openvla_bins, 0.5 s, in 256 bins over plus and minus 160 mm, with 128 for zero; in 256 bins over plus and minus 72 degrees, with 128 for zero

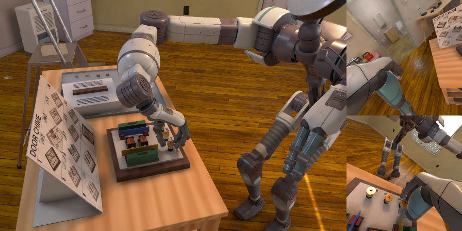R -11 93 1028, -4 82 57, 99 -3 10, 26, tips 21 35 154, 34 81 155, 9 82 154. L 304 88 664, -5 82 57, 72 -37 59, 119, tips 22 14 152, 30 -130 154, 6 -130 154. Base. Camera 732, 5 -82 -57

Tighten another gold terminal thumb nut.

128 128 128 128 128 128 32 128 133 128 128 123 128 128 125 128 128 128 128 128 128 128 255 128 128 128 128 128 128 128 128 128 128 128 128
